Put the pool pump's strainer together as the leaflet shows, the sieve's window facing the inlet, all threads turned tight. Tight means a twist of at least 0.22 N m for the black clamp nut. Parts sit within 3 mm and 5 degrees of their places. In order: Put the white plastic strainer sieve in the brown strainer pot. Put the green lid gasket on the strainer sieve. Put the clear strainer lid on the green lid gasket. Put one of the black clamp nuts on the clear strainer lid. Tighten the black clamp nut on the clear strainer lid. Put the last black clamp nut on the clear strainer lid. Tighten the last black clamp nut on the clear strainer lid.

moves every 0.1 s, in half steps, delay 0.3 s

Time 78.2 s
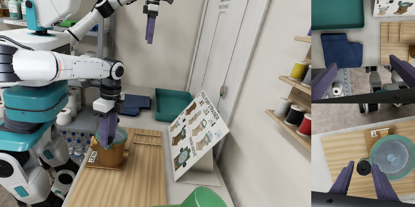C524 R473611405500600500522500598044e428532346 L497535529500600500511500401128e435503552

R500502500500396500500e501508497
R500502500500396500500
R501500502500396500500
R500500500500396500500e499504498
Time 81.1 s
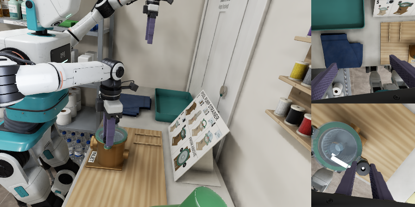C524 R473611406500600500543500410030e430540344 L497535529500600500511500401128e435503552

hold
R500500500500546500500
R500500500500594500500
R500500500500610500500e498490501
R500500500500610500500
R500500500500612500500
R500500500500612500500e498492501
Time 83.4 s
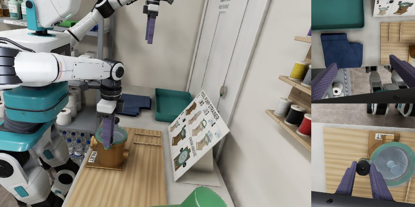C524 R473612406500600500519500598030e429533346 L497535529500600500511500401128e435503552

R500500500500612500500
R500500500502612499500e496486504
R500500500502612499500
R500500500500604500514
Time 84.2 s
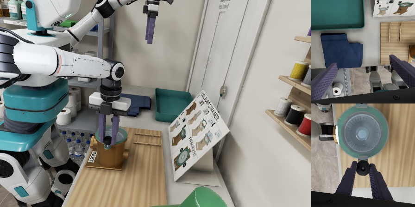C524 R473612405500600500597500478030e428528347 L497535529500600500511500401128e435503552

hold
R500500500500456500500
R500500500500412500500e500506496
R500500500500398500500
R500500500500396500500
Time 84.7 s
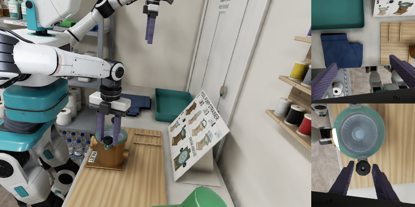C524 R473612405500600500597500474044e428528347 L497535529500600500511500401128e435503552

R500500500499396498500
R502500499499396498500e498506496
R499500498500396500500
R500500500500396500500
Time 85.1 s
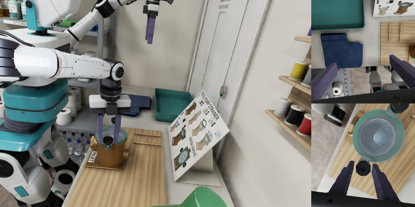C524 R473612406500600500590500543044e428530347 L497535529500600500511500401128e435502552

R500500500500396500500
R500500500500394500500e502506499
R500500500500396500500
R500500500500396500500
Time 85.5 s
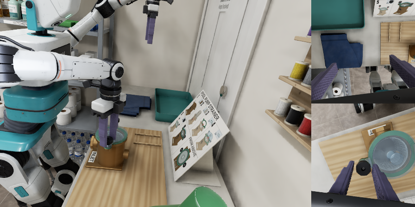C524 R473612405500600500534500594044e428533346 L497535529500600500511500401128e435503552

R500500500500396500500e501508497
R500500500500396500500
R500500500500396500500
R500500500500396500500e498504496
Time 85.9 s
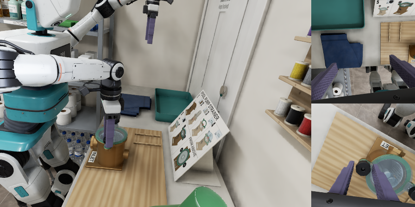C524 R473612405500600500457500590044e429535345 L497535529500600500511500401128e435503552

R500500500500396500500
R500500500500396500500
R500500500500396500500
R500500500499396498500e500504500
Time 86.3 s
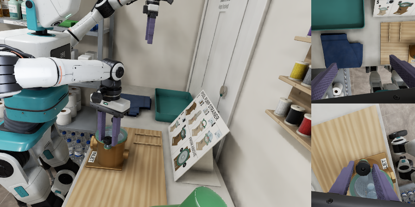C524 R473612405500600500406500534044e429536345 L497535529500600500511500401128e435503552

R500500500499394498500
R500500500500394500500
R500502500498396501500e502502499
R500500500498396501500
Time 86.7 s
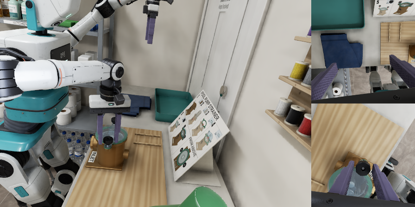C524 R473612405501600500410501457044e429538344 L497535529500600500511500401128e435503552

R500500500500396500500
R500500500500396500500
R500500500500396500500e499502498
R500500500500402500500
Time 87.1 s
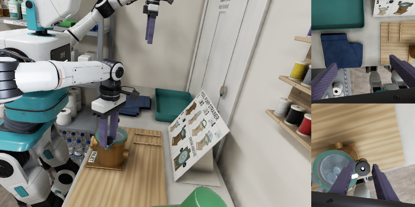C524 R473612405500600500467500406044e429539344 L497535529500600500511500401128e435503552

R500500500500440500500
R500500500499480498500
hold
R500500500500500500476
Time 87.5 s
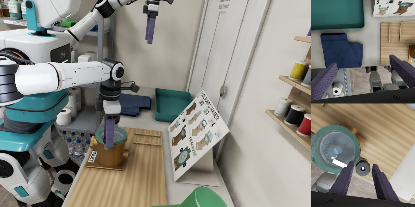C524 R473612406500600501541501409044e429540344 L497535529500600500511500401128e435503552

hold
hold
hold
hold
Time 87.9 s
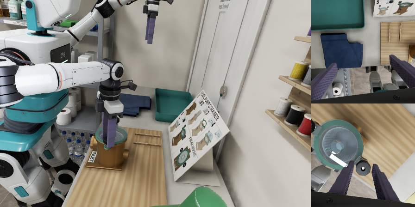C524 R473612406501600500550500413044e429541344 L497535529500600500511500401128e435503552

hold
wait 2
R500500500500546500500
R500500500500592500500
R500500500500610500500e499488503
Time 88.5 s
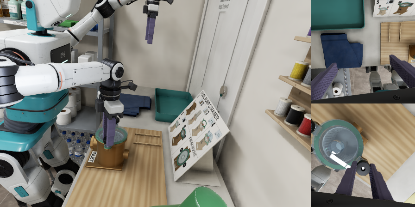C524 R473612406500600501550500413030e429541344 L497535529500600500511500401128e435503552

R500500500500610500500
R500500500500610500500
R500500500501612502500
R500500500501612502500e498490501
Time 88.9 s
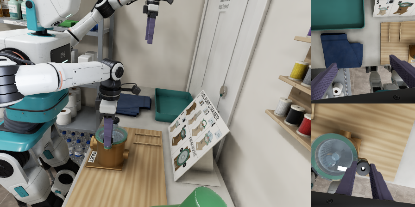C524 R473612406501600500498500400030e429540344 L497535529500600500511500401128e435503552

R500500500500612500500
R499500498500612500500
R499500498502610499500e496492500
R499500498502610499500
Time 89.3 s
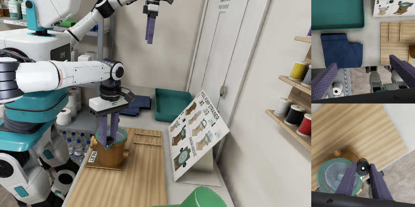C524 R473612406500600500424500435030e429538344 L497535529500600500511500401128e435503552

R500500500502612499500
R500500500502612499500e496490500
R499500498502610499500
R499500498502610499500
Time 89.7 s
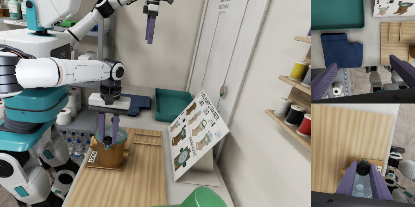C524 R473612406500600500401500512030e429536345 L497535529500600500511500401128e435503552

R499500498502612499500
R499500498502612499500e496490502
R500500500502612499500
R500500500502612499500
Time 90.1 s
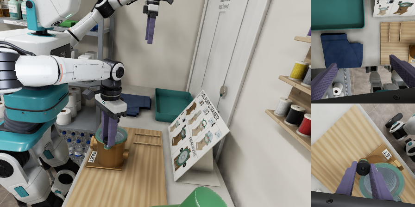C524 R473612406500600500442500581030e429535345 L497535529500600500511500401128e435503552

R500500500502610499500e496490502
R500500500502610499500
R500500500502612499500
R500500500502612499500e495488503
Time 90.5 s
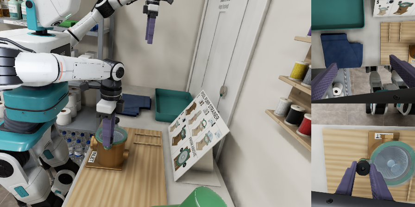C524 R473612406500600500522500598030e429533346 L497535529500600500511500401128e435502552

R500500500502610499500
R500500500500610500500
R500500500500604500514
R500500500499566498500
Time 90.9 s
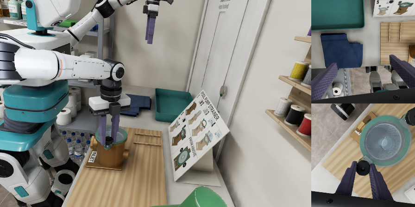C524 R473612405500600500587500549030e428530347 L497535529500600500511500401128e435503552

hold
hold
hold
R500500500500500500500
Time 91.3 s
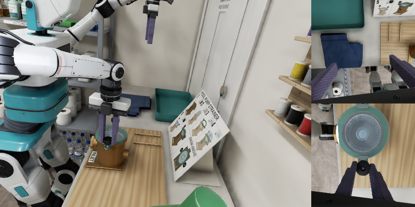C524 R473612405500600500598500482030e428529347 L497535529500600500511500401128e435503552

hold
hold
R500500500500456500500e500500500
R500500500500412500500
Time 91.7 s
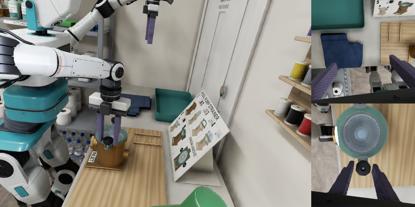C524 R473612405500600500598500481044e428529347 L497535529500600500511500401128e435503552

R500500500500396500500
R500500500500396500500e500510496
R500500500500396500500
R500500500500396500500
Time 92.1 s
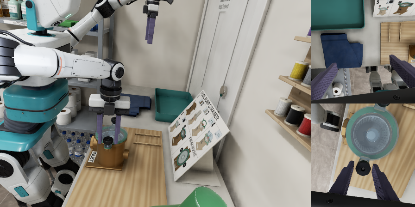C524 R473612406500600500597500523044e428529347 L497535529500600500511500401128e435503552

R500500500500396500500e500508496
R500500500502396499500
R500500500502396499500
R500500500499396498500e502508499
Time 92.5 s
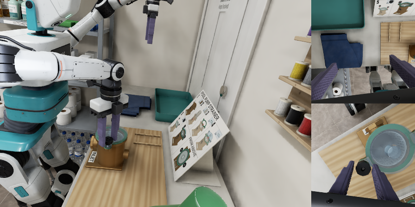C524 R473612405500600500553500585044e429532346 L497535529500600500511500401128e435503552

R500500500499396498500
R500500500500396500500
R500500500500396500500e503506501
R500500500500396500500
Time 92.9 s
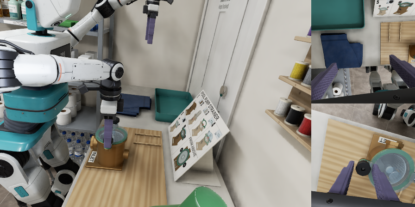C524 R473612405501600500478500597044e429534345 L497535529500600500511500401128e435503552

R500500500500396500500
R500500500500396500500e503506501
R502500499500396500500
R500500500500394500500
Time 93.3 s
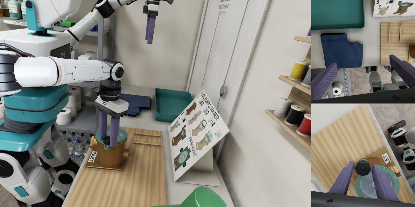C524 R473612406500600500415500553044e429536345 L497535529500600500511500401128e435503552

R500502500499396498500e503506501
R500500500499396498500
R500500500500396500500
R500500500498396501500e502504499
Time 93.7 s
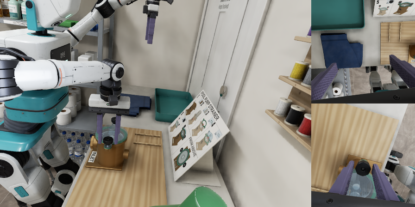C524 R473612405500600500403500478044e429538344 L497535529500600500511500401128e435503552

R500500500498396501500
R500500500500396500500
R500500500500396500500e499504498
R500500500500396500500
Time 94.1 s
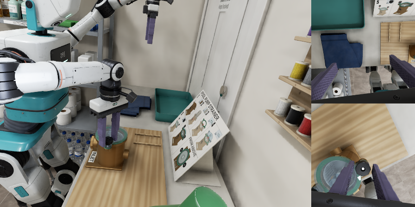C524 R473612405500600500447500415044e429539344 L497535529500600500511500401128e435503552

R500500500500394500500
R500500500499402498500e500502500
R499500498499440498500
R500500500500478500500
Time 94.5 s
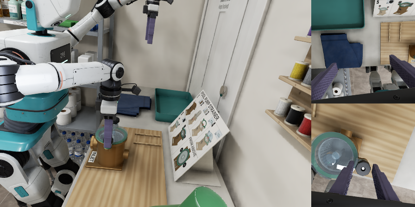C524 R473612406500600501522501402044e430540344 L497535529500600500511500401128e435503552

hold
R500500500500500500476
hold
hold
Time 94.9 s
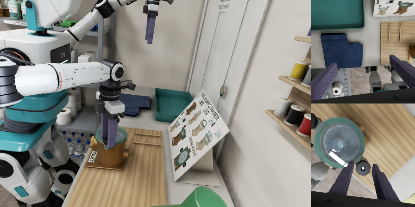C524 R473612405500600501557500418044e429541344 L497535529500600500511500401128e435503552

hold
hold
hold
R500500500500548500500
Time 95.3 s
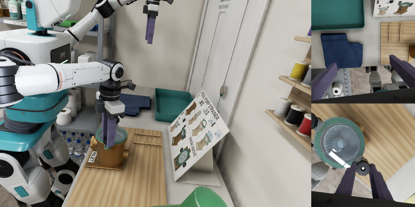C524 R473612405500600501557500417030e429541344 L497535529500600500511500401128e435503552

R500500500500594500500
R500500500500610500500e502494504
R500500500500610500500
R500500500501610502500e499490503
R502500499501610502500
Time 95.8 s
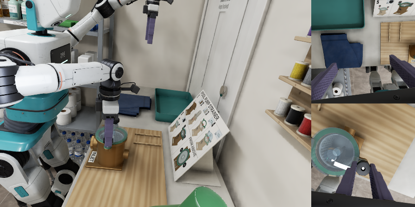C524 R473612406501600500515500401030e429541344 L497535529500600500511500401128e435503552

R502500499501612502500
R500500500501612502500e497490499
R500500500503612501500
R499500498503612501500
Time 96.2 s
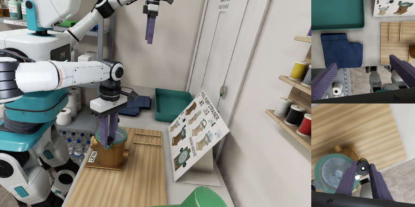C524 R473612406501600500438500422030e429539344 L497535529500600500511500401128e435503552

R499500498502612499500
R499500498502610499500e496490502
R499500498502610499500
R499500498502612499500
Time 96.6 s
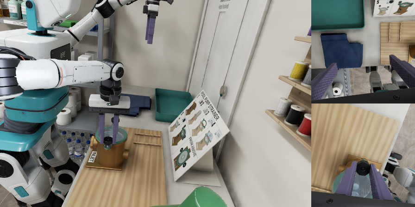C524 R473612406500600500400500494030e429537345 L497535529500600500511500401128e435503552

R499500498502612499500e496492500
R499500498502612499500
R499500498502612499500
R499500498502610499500e496492502
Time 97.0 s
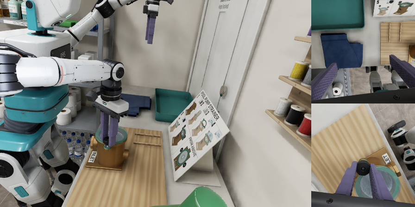C524 R473612406500600500429500570030e429536345 L497535529500600500511500401128e435503552

R499500498502610499500
R500500500502612499500
R500500500502612499500e497490504
R500500500502612499500
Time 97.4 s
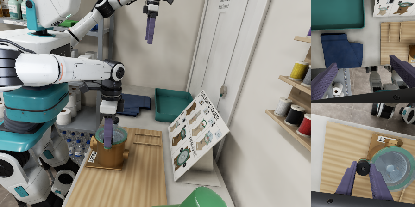C524 R473612406500600500504500600030e429534346 L497535529500600500511500401128e435503552

R500500500501610497500
R500500500501610497500e495488503
R500500500500612500500
R500500500500604500514
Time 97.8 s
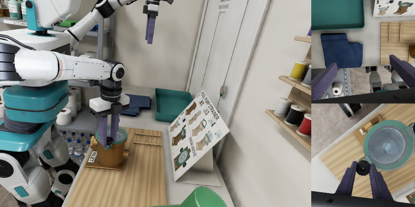C524 R473612405500600500577500564030e429532346 L497535529500600500511500401128e435503552

R500500500499564498500
R500500500499524498500
hold
hold
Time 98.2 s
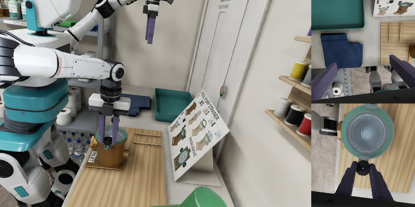C524 R473612405500600500600500493030e428529347 L497535529500600500511500401128e435503552

R500500500500498500500
hold
hold
R500500500500456500500
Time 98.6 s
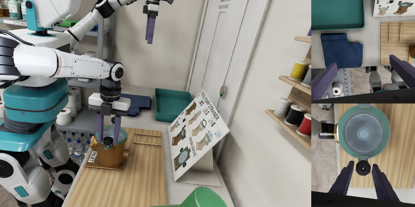C524 R473612405500600500599500488044e428529347 L497535529500600500511500401128e435503552

R500500500500412500500e501506497
R500500500500398500500
R500500500500396500500
R500500500500396500500e500508496
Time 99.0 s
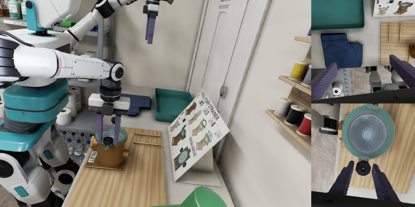C524 R473612406500600500599500511044e428530347 L497535529500600500511500401128e435503552

R500500500500396500500
R500500500500396500500
R500500500500396500500
R502500499500396500500e498504496
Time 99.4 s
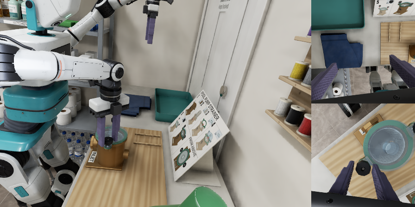C524 R473612405500600500563500578044e428532346 L497535529500600500511500401128e435503552

R500500500500396500500
R500500500500396500500
R500502500500396500500
R500500500500396500500e498504496
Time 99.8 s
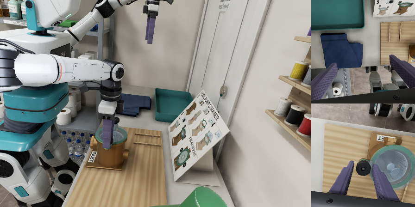C524 R473612405500600500490500599044e429534345 L497535529500600500511500401128e435503552

R500500500500394500500
R500500500500394500500
R500500500500396500500
R500500500500396500500e499502498
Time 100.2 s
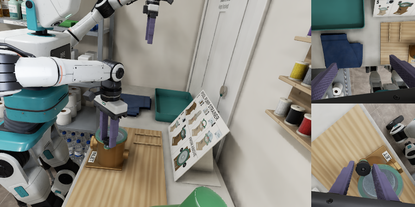C524 R473612405500600500423500563044e429536345 L497535529500600500511500401128e435503552

R500500500500396500500
R500500500500396500500
R500500500500396500500
R500500500500396500500e499502498
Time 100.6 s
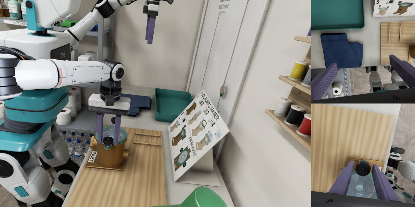C524 R473612405500600500401500489044e429537345 L497535529500600500511500401128e435503552

R500500500500396500500
R500500500500396500500
R500500500500396500500
R500500500499396498500e500502500
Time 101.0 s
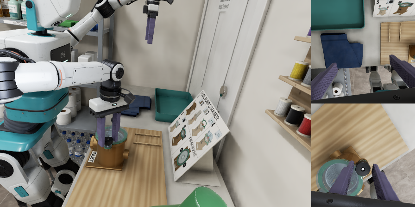C524 R473612405500600500437500422044e429539344 L497535529500600500511500401128e435503552

R500500500499396498500
R500500500500396500500
R500500500498402501500
R500500500498438501500e503498501
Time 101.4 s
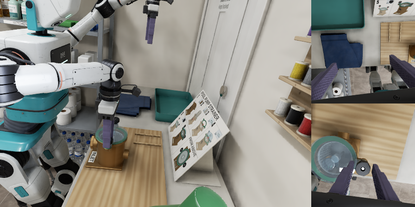C524 R473612405501600500510500401044e429540344 L497535529500600500511500401128e435503552

R500500500500478500500
hold
R500500500500500500476
R500500500
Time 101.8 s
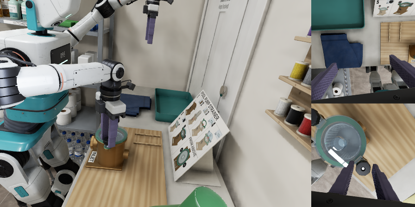C524 R473612406500600500562500422044e430541344 L497535529500600500511500401128e435503552

hold
hold
hold
hold
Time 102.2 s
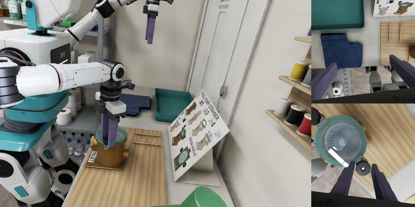C524 R473612405500600500563500422031e430541344 L497535529500600500511500401128e435503552

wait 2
R500500500500546500500
R500500500500590500500
R500500500500604500500e498492501
R500500500500604500500
R500500500500606500500
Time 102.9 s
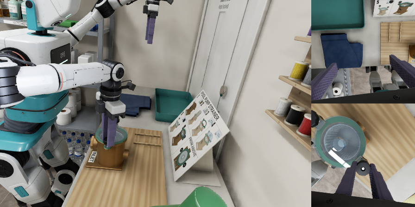C524 R473612405500600500552500414030e430541344 L497535529500600500511500401128e435503552

R500500500500606500500e498492501
R500500500500606500500
R500500500500606500500
R500500500500606500500e498492501
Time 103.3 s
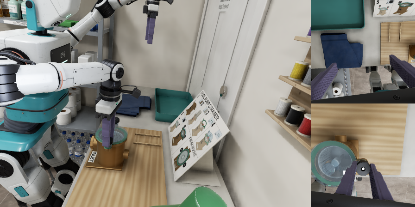C524 R473612406500600500476500403030e430540344 L497535529500600500511500401128e435503552

R500500500500606500500
R500500500500604500500
R500500500500604500500e498490501
R500500500500606500500
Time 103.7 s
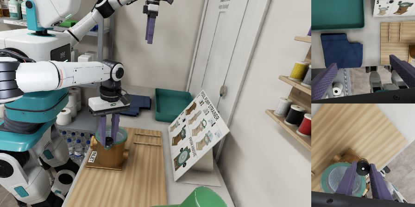C524 R473612406500600500414500450030e429538344 L497535529500600500511500401128e435503552

R499500498502606499500
R499500498502606499500e496492500
R500500500500606500500
R500500500500606500500
